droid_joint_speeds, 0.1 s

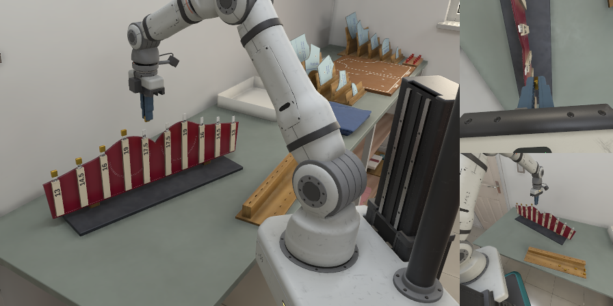R joints 60 34 84 0 62 -87, 363 -518 269, 0 0 -100, -45 89 0, 6. Torso joints 532. Base. Camera 461 682 768, -25 -85 -46, -97 26 4

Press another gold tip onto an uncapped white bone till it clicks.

[0.02, 0.21, -0.23, 0.00, 0.04, -0.02, 1.00, 0.000, 0.000, 0.000, 0.00]
